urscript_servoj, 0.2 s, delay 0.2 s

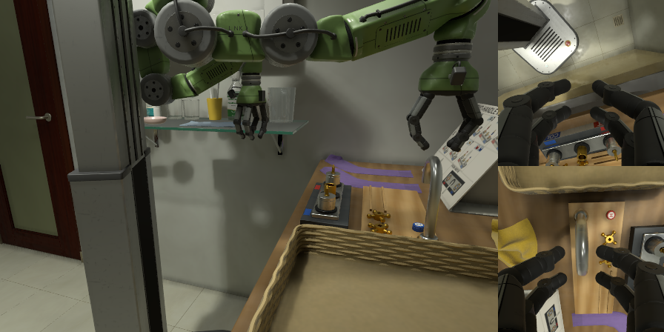R joints 4 7 70 31 127 138 -31, 573 -231 229, 0 0 -100, -90 43 0, 35, tips 19 -26 147, 18 26 147, -18 26 147, -18 -26 147. L joints -10 -56 51 124 75 -165 -50, 245 170 190, 0 0 -100, 70 71 0, 24, tips 18 20 147, 18 -20 147, -18 -20 147, -18 20 147. Torso joints 847. Base. Camera 155 -793 345, 8 96 -26, 100 -9 -1
servoj([0.0672, 0.1184, 1.2184, 0.5448, 2.2213, 2.4113, -0.5442]) # right
rq_move(184) # right
set_thumb([0.019, -0.026, 0.147]) # right
set_index([0.018, 0.026, 0.147]) # right
set_middle([-0.018, 0.026, 0.147]) # right
set_ring([-0.018, -0.026, 0.147]) # right
servoj([-0.1730, -0.9833, 0.8839, 2.1625, 1.3046, -2.8730, -0.8737]) # left
rq_move(207) # left
set_thumb([0.018, 0.020, 0.147]) # left
set_index([0.018, -0.020, 0.147]) # left
set_middle([-0.018, -0.020, 0.147]) # left
set_ring([-0.018, 0.020, 0.147]) # left
set_torso([0.847])
set_base([0.000, 0.000, 0.0000])

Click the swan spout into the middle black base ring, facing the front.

servoj([0.0675, 0.1058, 1.2228, 0.5527, 2.2220, 2.4101, -0.5434]) # right
set_thumb([0.018, -0.026, 0.147]) # right
set_index([0.018, 0.025, 0.146]) # right
set_ring([-0.018, -0.025, 0.146]) # right
servoj([-0.1727, -0.9839, 0.8831, 2.1639, 1.3043, -2.8727, -0.8742]) # left
rq_move(206) # left
set_base([0.000, 0.000, 0.0001])
